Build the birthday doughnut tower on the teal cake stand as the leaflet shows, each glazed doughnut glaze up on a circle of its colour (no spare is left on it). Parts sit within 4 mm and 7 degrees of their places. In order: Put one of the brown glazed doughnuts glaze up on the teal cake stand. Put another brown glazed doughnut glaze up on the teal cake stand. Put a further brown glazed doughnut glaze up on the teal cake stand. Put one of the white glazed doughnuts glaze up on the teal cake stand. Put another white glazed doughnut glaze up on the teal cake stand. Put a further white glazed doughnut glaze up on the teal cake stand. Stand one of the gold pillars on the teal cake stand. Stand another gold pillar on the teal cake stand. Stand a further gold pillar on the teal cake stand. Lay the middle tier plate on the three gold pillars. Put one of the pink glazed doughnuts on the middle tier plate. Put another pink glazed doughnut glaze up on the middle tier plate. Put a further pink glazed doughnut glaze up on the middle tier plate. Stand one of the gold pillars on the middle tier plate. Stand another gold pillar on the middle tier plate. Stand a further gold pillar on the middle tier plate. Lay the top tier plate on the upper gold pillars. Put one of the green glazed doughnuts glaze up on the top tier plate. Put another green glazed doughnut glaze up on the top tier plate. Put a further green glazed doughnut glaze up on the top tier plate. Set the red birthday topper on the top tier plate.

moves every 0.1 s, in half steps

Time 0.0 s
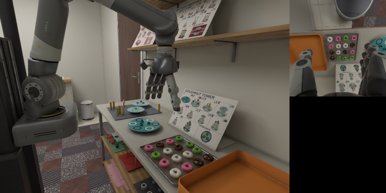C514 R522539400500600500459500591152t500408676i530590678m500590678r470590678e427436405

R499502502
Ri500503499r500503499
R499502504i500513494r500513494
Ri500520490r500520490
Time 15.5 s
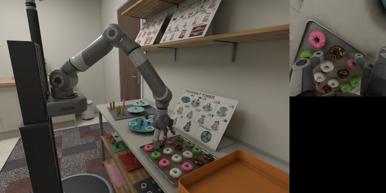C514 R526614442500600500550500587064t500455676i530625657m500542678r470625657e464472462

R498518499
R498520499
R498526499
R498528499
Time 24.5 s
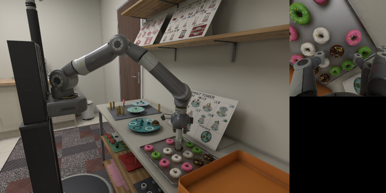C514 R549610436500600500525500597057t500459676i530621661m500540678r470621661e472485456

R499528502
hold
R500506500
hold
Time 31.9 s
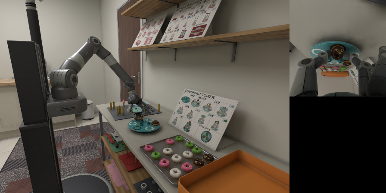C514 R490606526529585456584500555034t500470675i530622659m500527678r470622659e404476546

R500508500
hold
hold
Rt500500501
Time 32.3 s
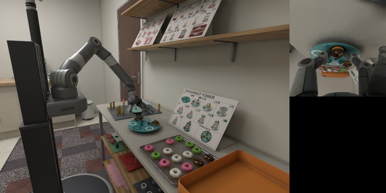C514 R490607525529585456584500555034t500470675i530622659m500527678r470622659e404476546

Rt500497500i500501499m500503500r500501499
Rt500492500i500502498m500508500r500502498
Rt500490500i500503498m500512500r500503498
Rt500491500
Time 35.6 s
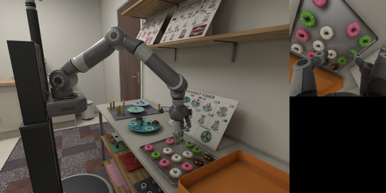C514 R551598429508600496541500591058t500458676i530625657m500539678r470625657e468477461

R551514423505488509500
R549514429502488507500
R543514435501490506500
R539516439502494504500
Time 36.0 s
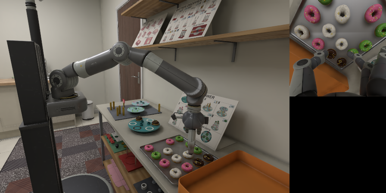C514 R561601413500600499532500595058t500458676i530625657m500539678r470625657e476497449

R531518453502496501500
R522522469
R512514484
R506506495
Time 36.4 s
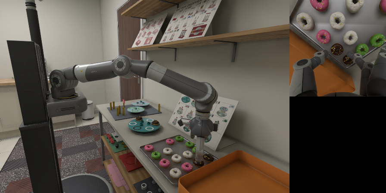C514 R566605406499600500530500595058t500458676i530625657m500539678r470625657e478511442

hold
hold
R499512502
R497524500
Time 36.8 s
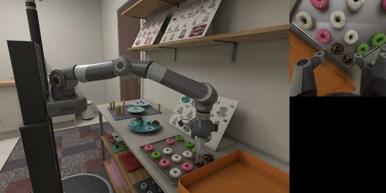C514 R566605406500600500530500595058t500458676i530625657m500539678r470625657e478511442

R497534500
R498536499
R499534502
R500528500
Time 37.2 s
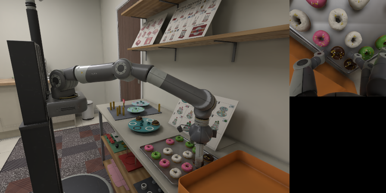C514 R565613406500600500530500595058t500458676i530625657m500539678r470625657e478515442

hold
R500506500
hold
hold
Rt500504500m500496500
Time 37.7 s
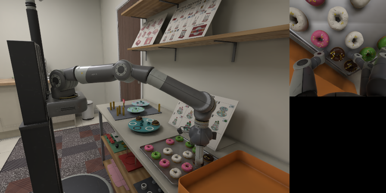C514 R566614406500600500530500595057t500458676i530625657m500539678r470625657e479516441

Rt500510500m500495500
Rt500505500
Rt500505500m500495500
Rt500504500m500495500
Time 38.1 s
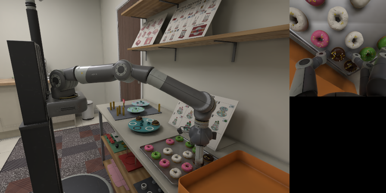C514 R566614406500600500530500595046t500465676i530625657m500534678r470625657e479516441

Rm500495500
Rt500501500m500498500
Rt500503499i500497502m500495499r500497503
Rt500503499i500495504r500495504
Ri500495504r500494505
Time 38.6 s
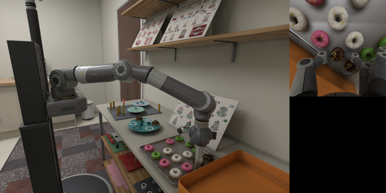C514 R566614406500600500530500595039t500467675i530620662m500530677r470622659e479516442

Rt500503500i500498501r500495504
Ri500501499m500498500r500494505
R500500500r500494504
R500486500t500502500m500497500r500496503
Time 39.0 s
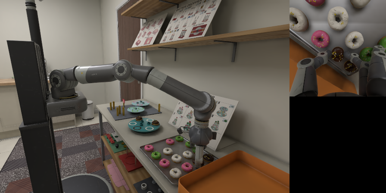C514 R566614406500600500530500595036t500469675i530613667m500529677r470615665e479516442

R499470502t500503500i500504497
R490462510500498500500t500502500r500498501
R479464524500496500500i500505496m500499500r500499500
R464470540500492500500i500505496r500502499
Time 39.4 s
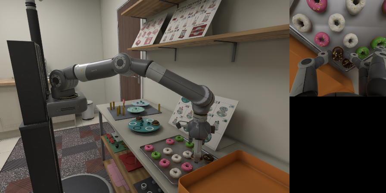C514 R564608407500600500529500596033t500471676i530615665m500527678r470612667e477506444

R448476554500488500500r500505497
R437478565500484500500i500505496r500505497
R431480573499480502500r500505495
R427484578500478503500i500503497r500505496
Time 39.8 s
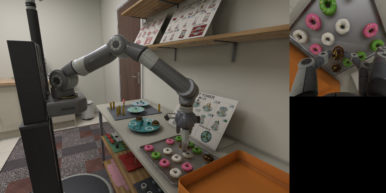C514 R552602420501600500519500598034t500471676i530619662m500527678r470617664e470483453

R425486578500476503500i500502498m500500501e457422545
R425488578500476503500i500502498r500501499
R426490579500476503500r500501499
R426492579500476503500i500505496m500499499
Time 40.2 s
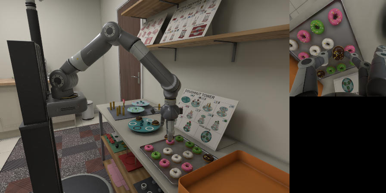C514 R534598439501600500498500600034t500471676i530618663m500528679r470619662e461467462

R425494578500476503500
R425494578502476501500
R426496579500476500500
R426498579499476502500m500499500r500503497
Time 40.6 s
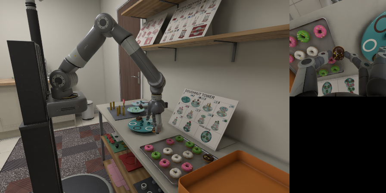C514 R517597457501600500480501598034t500471676i530622660m500528678r470620661e450456468

R426500579500478503500
R426500577500478503500
R425502578502476501500e456470531
R427508578502478501500
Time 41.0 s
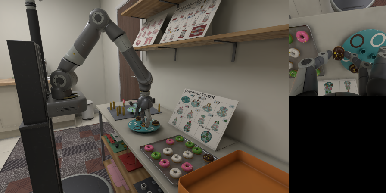C514 R501596474501600500462500593034t500471676i530622659m500528678r470619662e441450475

R432512572500482503500
R447516555500488503500
R468518536
R484516518
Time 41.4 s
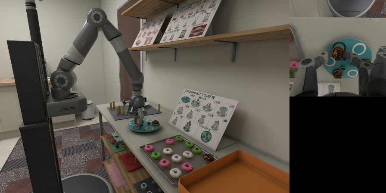C514 R489599487500600500454500589034t500471676i530622659m500528678r470619662e437448480

R492508507500500500500
R499502502
hold
hold
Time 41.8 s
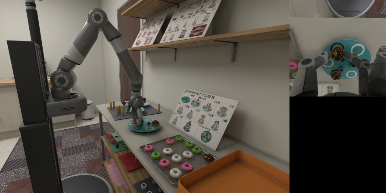C514 R488600488500600500454500589034t500471676i530622659m500528678r470619662e437448481

hold
R501510498
R501520498502500501500
R501526498
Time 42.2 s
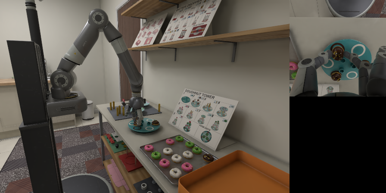C514 R489602487500600500454500589034t500471676i530622659m500528678r470619662e439449480

R501528498
R500524500
R500520500
R500512500
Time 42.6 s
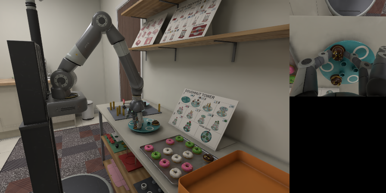C514 R489606487499600500454500589034t500471676i530622659m500528678r470619662e443452481

hold
hold
Rr500505496
Rt500498500i500502498m500502500
Rt500492500m500508500
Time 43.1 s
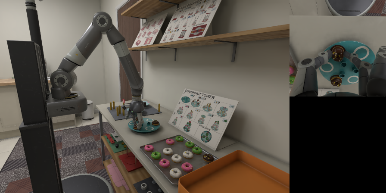C514 R489607487500600500454499589034t500471676i530622659m500528678r470621661e443452481

Rt500488500i500503497m500511500r500504496
Rm500509500
Ri500504496r500503497
Rr500505496
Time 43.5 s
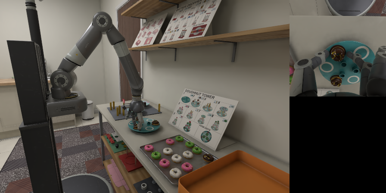C514 R489607487500600500454499589054t500460676i530622660m500538678r470621660e443452481

Ri500504496
R500500500r500503497
R500488500
R500474497
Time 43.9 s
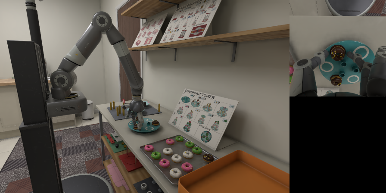C514 R489606487500600500454500589057t500459676i530622660m500539678r470625657e442451480

R505468491
R516468479500502500500
R533474457500510500500
R544482436500518500500
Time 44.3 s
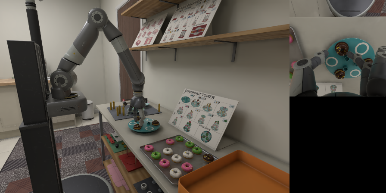C514 R492599482500600500457500590057t500459676i530622660m500539678r470625657e439448477

R554488423500522500500
R558492418500526500500
R561496418500528500500e524516478
R561500418500528500500
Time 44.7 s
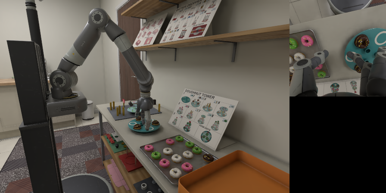C514 R503596467500600501472499596057t500459676i530622660m500539678r470625657e444451471

R559502417498526499500
R559504417498526499500
R559506417498526499500
R559508417498526499500
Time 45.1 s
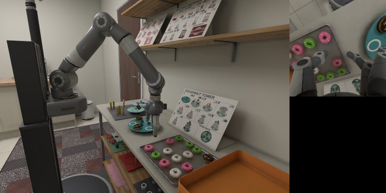C514 R516596448500600500493499600057t500459676i530622660m500539678r470625657e452458464

R559508417500528500500
R559510417501528498500
R559514417500526497500
R557516420498526499500e537550475
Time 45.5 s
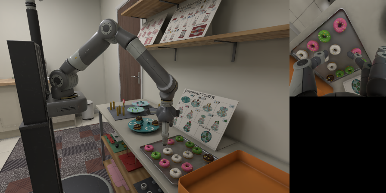C514 R530598430500600501514499599057t500459676i530622660m500539678r470625657e461468456

R555520426498522499500
R547524435498518499500
R532524452
R518522473500504497500
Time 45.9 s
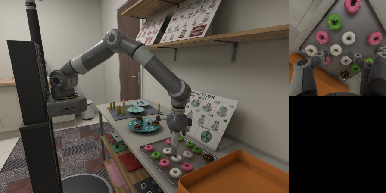C514 R541603413499600501530500596057t500459676i530622660m500539678r470625657e468481450

R507514490
R501506498
hold
hold
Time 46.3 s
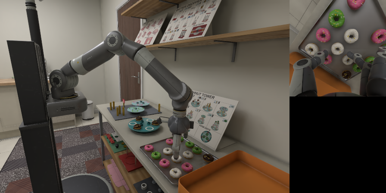C514 R542605412500600500530500595057t500459676i530622660m500539678r470625657e469482449

R500512503
R500524503
R502534501
R500536500
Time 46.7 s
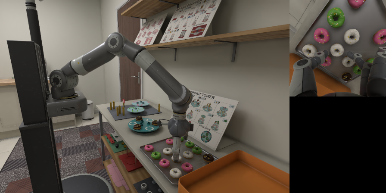C514 R543609412500600500530500595057t500459676i530622660m500539678r470625657e470484449

R500534500
R500526500
R500516500
hold
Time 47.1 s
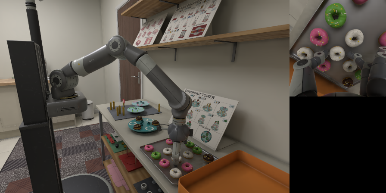C514 R542614412500600500530500595057t500459676i530622660m500539678r470625657e471487448

hold
Rt500504500i500503497m500496500
Rt500505500m500495500
hold
Rt500505500m500495500
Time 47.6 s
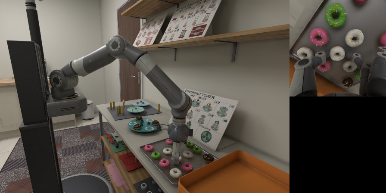C514 R542614412500600500530500595049t500462676i530621660m500535678r470625657e471487448

Rt500505500m500495500
Rt500505500m500495500
Rt500501500m500498500
Rt500503499i500501499m500495499r500495504
Ri500499501r500493506
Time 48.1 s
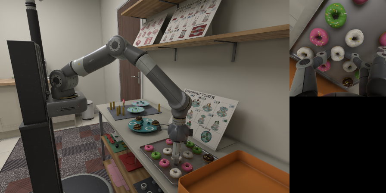C514 R542614412500600500530500595041t500466675i530620661m500530678r470623659e471487448

Ri500498501r500493506
Rt500503500i500498501r500493505
Rr500493505
R500500500i500494504m500498500r500494504
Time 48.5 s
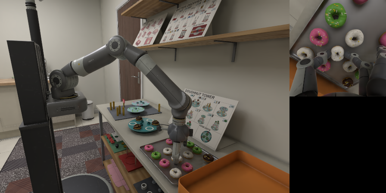C514 R542614412500600500530500595037t500468675i530617663m500528677r470615665e471487448

R500488500t500502500i500494505m500497500r500496503
R499472502t500502500
R494462511t500502500i500497502
R489462524499498502500i500501499r500501500
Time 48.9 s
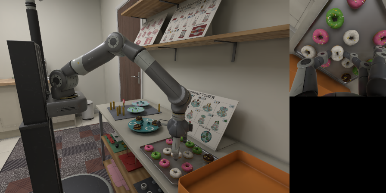C514 R542609413501600500530500595034t500469675i530611668m500527678r470611667e470483449

R479466550499496502500i500503498r500502498
R468470574500496500500i500504497m500499500r500504497
R461474586500496500500i500504497r500505497e469442557
R460478591499494502500i500504497r500505496
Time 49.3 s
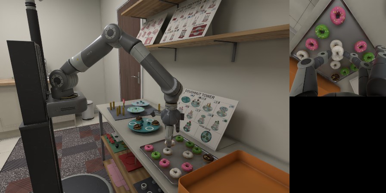C514 R536601428501600500527500596034t500470675i530615665m500527678r470615665e464472458

R461484593500494503500i500504497r500504497
R459486592502494501500i500503497m500499500r500503497
R459488592500494500500i500502498r500503497
R458490594499494502500i500503498m500499500r500503498
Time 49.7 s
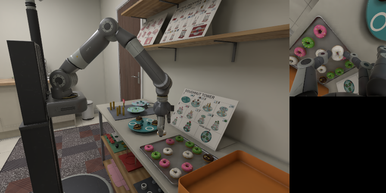C514 R526597451501600499522500598034t500470675i530619661m500527678r470619661e457463469

R458494594500494503500
R459496592502494501500i500501499
R459500592502494501500i500501499r500500499
R458502594502494501500r500501499
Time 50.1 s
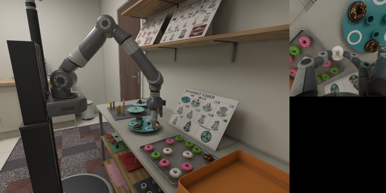C514 R516597472500600500517500598034t500470675i530621660m500527678r470621660e450457478

R462508589499494502500i500501499e473486545
R467512576499496502500r500501499e480492543
R477518553502496501500e489498527
R487520530e496502515
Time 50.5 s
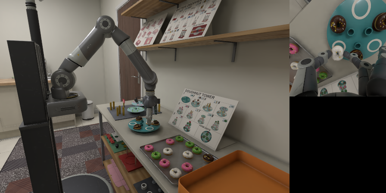C514 R511599485500600500515500599034t500470675i530622659m500527678r470622659e446456487

R493514512e499500504
Re497496498
R500502500
hold
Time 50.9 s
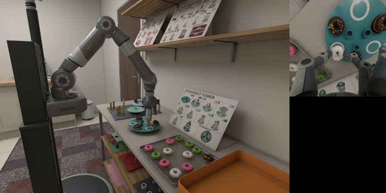C514 R510600487500600500514500599034t500470675i530622659m500527678r470622659e447456487

R500504500
R500516500500502500500
R501530498
R501534498
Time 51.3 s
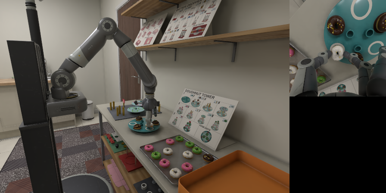C514 R510604487500600500515500599034t500470675i530622659m500527678r470622659e449458488

R498532499
R498518499
R500508500
hold
R500502500
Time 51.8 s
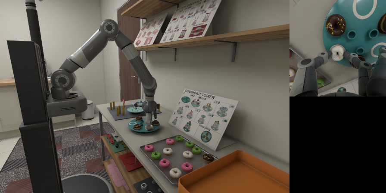C514 R510607487500600500515500599034t500470675i530622659m500527678r470622659e451460488

Rm500500499
Rt500497500i500501499m500503500r500501500
Rt500492500i500502498m500509500r500502499
Rt500489500i500503498m500512500r500502498
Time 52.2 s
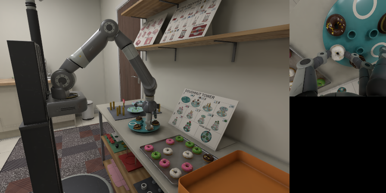C514 R510607487500600500515500599043t500466676i530623658m500532678r470624657e451460488

hold
Rr500501499
Rm500502500r500503497
Rr500503497
R500500500r500504496
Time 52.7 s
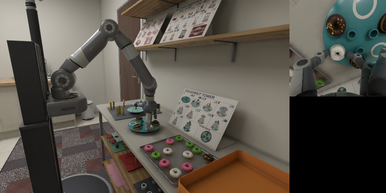C514 R510607487500600500515500599057t500459675i530625657m500539678r470620661e451460488

R500486500
R500470497
R504462485500498500500
R513464467500496500500
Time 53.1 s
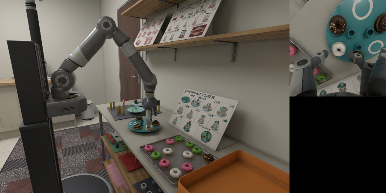C514 R510600485500600500514500599057t500459675i530625657m500539678r470621660e448457486

R526472440500490500500
R535482416500482500500
R539490404500480500500
R541498401500480500500
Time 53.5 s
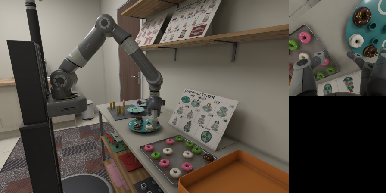C514 R517596469500600500503500600057t500459675i530625657m500539678r470621660e450456476

R541504401500478500500
R540508399500478500500
R540512399498480499500e525526451
R540516399498480499500e527530452
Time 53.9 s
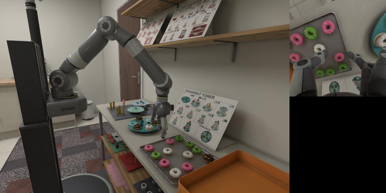C514 R527598444500600500484500599057t500459675i530625657m500539678r470621660e456462464

R538522408500480500500e526534450
R535526416500484500500
R522528441498490499500
R512526469
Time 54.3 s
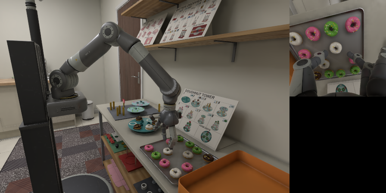C514 R533603428499600500474500596057t500459675i530625657m500539678r470621660e462471453

R506516489
R501508498
hold
hold
